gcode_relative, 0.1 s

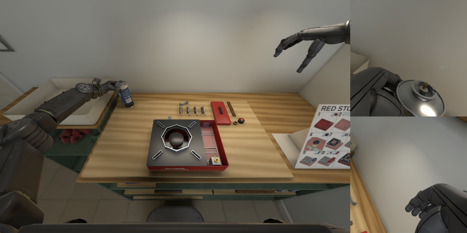R 522 -360 407, 26 16 -95, 81 50 31, 71, tips 6 -12 102, 17 71 105, 3 73 105, -11 77 102, -23 76 91. L 734 321 156, 35 -79 -50, -92 -40 -1, 61, tips 14 -1 106, 17 -74 106, 3 -75 105, -11 -72 102, -23 -73 92. Base. Head 0 48. Camera 132 -1 565, 67 0 -74, 0 -100 0

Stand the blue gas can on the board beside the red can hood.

T1 G91 G1 X0.0 Y0.0 Z0.0 A0.0 B0.0 C0.0 S71.0
T2 G91 G1 X-1.0 Y0.3 Z9.9 A0.0 B0.0 C0.0 S46.6
